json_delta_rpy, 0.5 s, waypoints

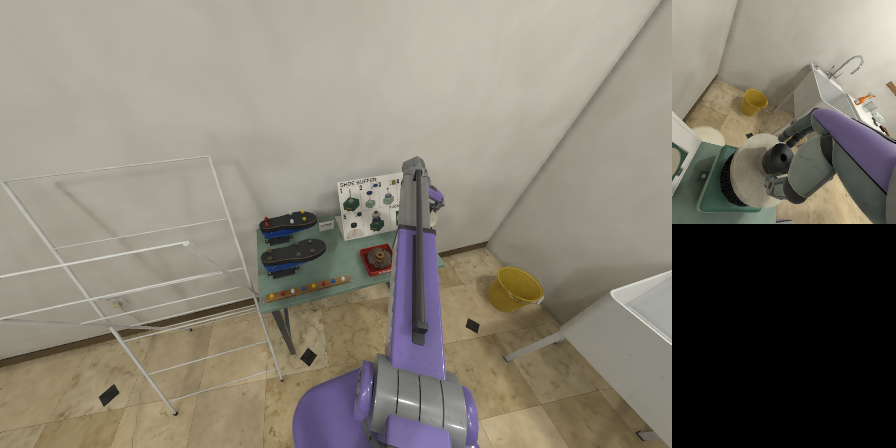R 609 -478 243, -1 1 -100, -41 -91 -1, 51, tips 15 15 122, 24 80 123, 6 81 123, -9 30 72, -18 31 64. Base. Camera 34 143 881, 67 -23 -70, -33 -95 0

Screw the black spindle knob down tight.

{"arm": {"position": {"x": 0.1, "y": 0.5, "z": 0.1}, "rotation": {"roll": -0.3, "pitch": -0.4, "yaw": 67.3}, "thumb": {"thumb_x": 0.1, "thumb_y": -0.1, "thumb_z": 0.0}, "index": {"index_x": 0.0, "index_y": 0.1, "index_z": 0.0}, "middle": {"middle_x": -0.2, "middle_y": -0.2, "middle_z": 0.0}, "ring": {"ring_x": 0.1, "ring_y": 1.7, "ring_z": 5.1}, "little": {"little_x": -0.1, "little_y": 1.4, "little_z": 6.9}}, "base": {"forward": -0.1, "left": 0.0, "turn_left": 0.0}}
